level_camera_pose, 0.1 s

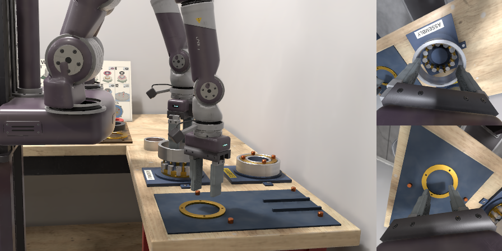R 51 332 976, 1 100 1, -75 0 66, 46. L -10 287 1222, 0 100 0, 36 0 93, 88. Base. Camera 390, 1 19 98, 100 -4 0
R513583494501600501425500566046 L498572555500600500536500593088 B500500500

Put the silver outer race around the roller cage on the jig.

R513584494501600500425500566046 L498572555500600500536500593094
